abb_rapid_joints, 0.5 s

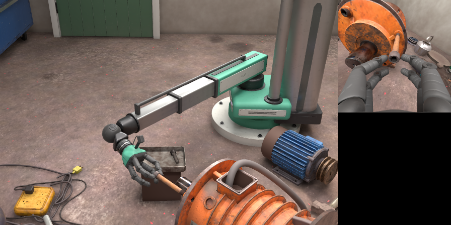R joints -48 206 206 72 -89 -21, 478 821 266, -69 65 -31, 56 76 34, 29, tips 18 -22 147, 18 22 147, -18 22 146, -18 -22 146. Torso joints 13. Camera 349 1907 1184, 6 -86 -51, -100 -6 -1
MoveAbsJ [-47.9,205.9,205.9,71.9,-89.0,-20.9], vmax, fine, tool0;
g_MoveTo 28.6;
Set_thumb [17.9,-22.2,146.7];
Set_index [18.4,22.3,146.6];
Set_middle [-18.4,21.8,146.4];
Set_ring [-18.4,-21.7,146.1];
Set_torso [12.6];

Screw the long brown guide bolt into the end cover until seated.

MoveAbsJ [-47.9,211.4,211.4,75.3,-88.9,-84.4], vmax, fine, tool0;
g_MoveTo 28.5;
Set_thumb [18.3,-21.7,146.5];
Set_index [18.4,22.4,146.5];
Set_middle [-18.4,21.9,146.4];
Set_ring [-18.4,-21.1,145.9];
